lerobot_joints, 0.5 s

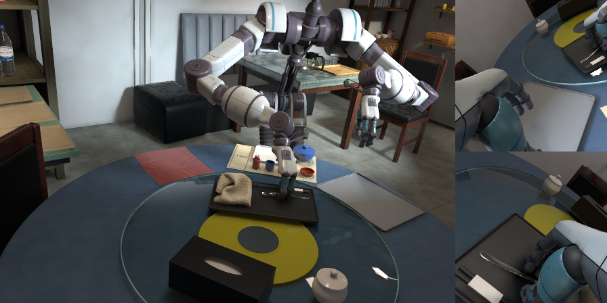R joints 79 49 -74 96 35 -61 62, 795 -259 54, 0 0 -100, 99 -12 0, 22, tips 21 37 153, 30 79 155, 5 80 155. L joints 70 45 -55 128 36 -87 54, 622 99 206, 1 -1 -100, -98 20 -1, 77, tips 21 -9 153, 30 -106 155, 6 -106 155. Torso joints 484. Base. Camera 1977 -734 794, -88 19 -43, 16 98 9
{"right_j1.pos": 78.7, "right_j2.pos": 49.1, "right_j3.pos": -74.0, "right_j4.pos": 95.6, "right_j5.pos": 34.8, "right_j6.pos": -61.3, "right_j7.pos": 62.4, "right_grip.pos": 19, "right_thumb_x.pos": 20.8, "right_thumb_y.pos": 36.5, "right_thumb_z.pos": 153.3, "right_index_x.pos": 30.0, "right_index_y.pos": 79.2, "right_index_z.pos": 154.8, "right_middle_x.pos": 5.4, "right_middle_y.pos": 79.6, "right_middle_z.pos": 154.5, "left_j1.pos": 69.7, "left_j2.pos": 45.3, "left_j3.pos": -55.2, "left_j4.pos": 127.9, "left_j5.pos": 36.5, "left_j6.pos": -86.7, "left_j7.pos": 54.2, "left_grip.pos": 65, "left_thumb_x.pos": 21.4, "left_thumb_y.pos": -9.0, "left_thumb_z.pos": 153.4, "left_index_x.pos": 29.7, "left_index_y.pos": -106.2, "left_index_z.pos": 154.6, "left_middle_x.pos": 5.7, "left_middle_y.pos": -106.4, "left_middle_z.pos": 154.7, "t1.pos": 484.0, "forward.pos": 0.0, "left.pos": 0.0, "turn_left.pos": 0.0}

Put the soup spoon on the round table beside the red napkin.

{"right_j1.pos": 78.5, "right_j2.pos": 49.0, "right_j3.pos": -74.0, "right_j4.pos": 95.4, "right_j5.pos": 34.5, "right_j6.pos": -61.1, "right_j7.pos": 62.6, "right_grip.pos": 4, "right_thumb_x.pos": 21.1, "right_thumb_y.pos": 45.2, "right_thumb_z.pos": 153.8, "right_index_x.pos": 30.0, "right_index_y.pos": 68.9, "right_index_z.pos": 155.0, "right_middle_x.pos": 5.5, "right_middle_y.pos": 70.7, "right_middle_z.pos": 154.6, "left_j1.pos": 69.8, "left_j2.pos": 45.2, "left_j3.pos": -55.2, "left_j4.pos": 127.8, "left_j5.pos": 36.5, "left_j6.pos": -86.7, "left_j7.pos": 54.1, "left_grip.pos": 65, "left_thumb_x.pos": 21.6, "left_thumb_y.pos": -8.5, "left_thumb_z.pos": 153.3, "left_index_x.pos": 29.7, "left_index_y.pos": -106.5, "left_index_z.pos": 154.6, "left_middle_x.pos": 5.7, "left_middle_y.pos": -106.6, "left_middle_z.pos": 154.8, "t1.pos": 483.7, "forward.pos": 0.0, "left.pos": 0.0, "turn_left.pos": 0.0}
